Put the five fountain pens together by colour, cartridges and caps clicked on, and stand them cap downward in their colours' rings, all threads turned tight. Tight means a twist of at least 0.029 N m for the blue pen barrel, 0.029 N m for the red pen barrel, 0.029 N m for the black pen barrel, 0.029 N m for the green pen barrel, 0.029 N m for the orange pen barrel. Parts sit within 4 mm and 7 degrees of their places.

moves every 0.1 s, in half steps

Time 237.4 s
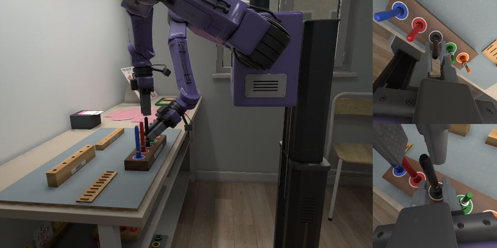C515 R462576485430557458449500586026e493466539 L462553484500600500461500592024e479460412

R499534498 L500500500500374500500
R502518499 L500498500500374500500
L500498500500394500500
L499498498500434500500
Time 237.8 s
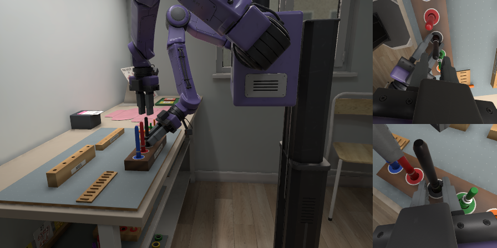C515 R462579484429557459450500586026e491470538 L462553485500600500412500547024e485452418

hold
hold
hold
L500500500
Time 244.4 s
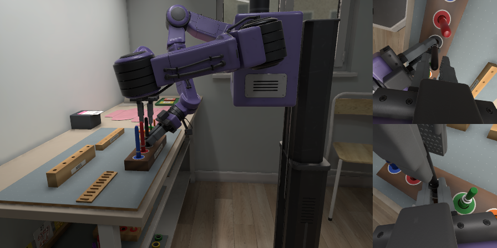C515 R462579484429557459450500586014e491470538 L462562485500600500400500496021e471511401

L500500500500366500500
L500500500502366499500e496468498
L502500499502366499500
L500498500500366500500e496462498
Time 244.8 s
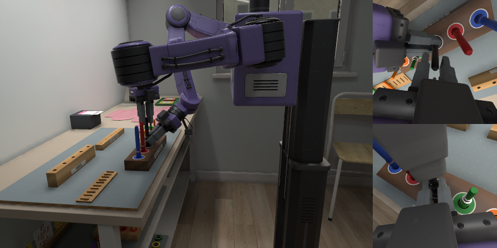C515 R462579484429557459450500586014e491470537 L462562485500600500431500428021e471505401

L500498500500366500500
L500500500499366498500e497462502
L500500500500368500500
L500500500500368500500e499466506
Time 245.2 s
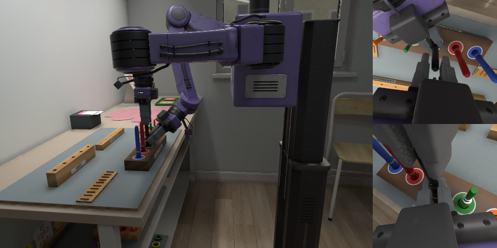C515 R462579484429557459450500586014e492470538 L462562485500600500500500400021e470498402

L500498500500368500500
L500498500500366500500e501464504
L500500500499366498500
L500500500499366498500e502464506
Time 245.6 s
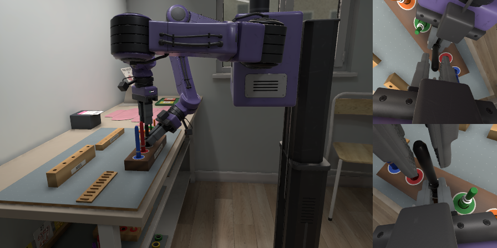C515 R462579484429557459450500586014e491470538 L462562485500600500570500428021e470492403

L500500500500368500500
L500500500500368500500e504462509
L502500499500368500500
L502500499500366500500e506460513
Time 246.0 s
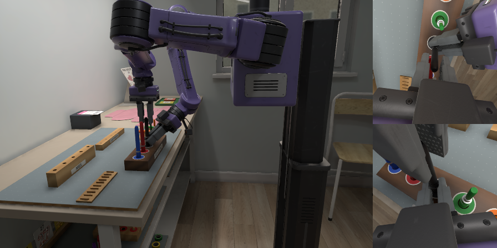C515 R462579484429557459450500586014e491470538 L462562485500600500600500496021e471485404

L500498500500366500500
L500498500500366500500e508458516
L500498500500376500500
L500500500500414500500
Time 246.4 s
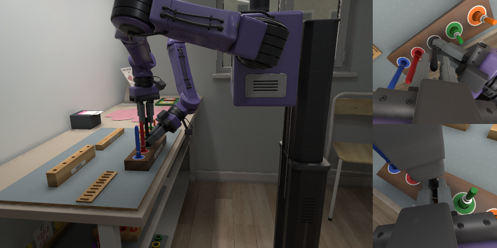C515 R462579484429557459450500586014e491470538 L462562485500600500575500566021e472477407

L500500500502454499500
hold
L500500500500498500485
hold
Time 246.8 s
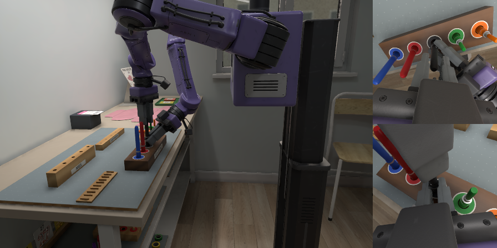C515 R462579484429557459450500586014e491470538 L462562485500600500560500580020e473475407

hold
hold
L500500500500510500500
L500500500500546500500e493524490
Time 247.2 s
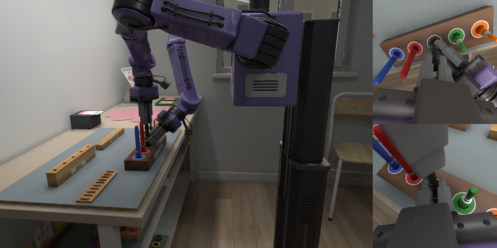C515 R462579484429557459450500586014e491470538 L462562485500600500561500579011e473475408

L500500500500588500500
L500500500500618500500e490548481
L500500500502630499500
L500500500502632499500e492550484
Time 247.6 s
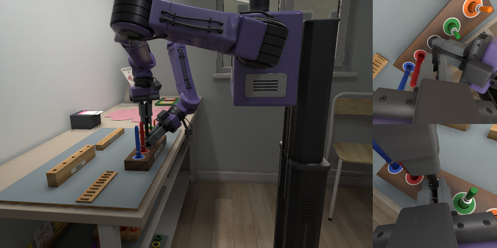C515 R462579484429557459450500586014e491470538 L462562485500600500594500534011e471481405

L500500500500634500500
L500500500500634500500e494544492
L500500500500634500500
L500500500500632500500e497544492
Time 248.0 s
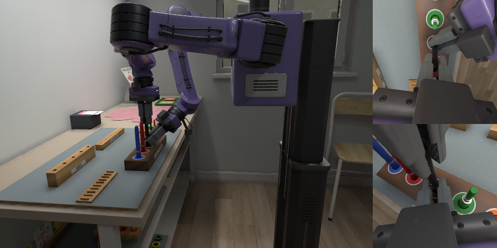C515 R462579484429557459450500586014e491470538 L462562485500600500591500459011e470488403

L500500500503632501500
Re501500502 L500500500501634502500e499546491
L500500500501634502500
Re498500501 L500500500500634500500e499542496
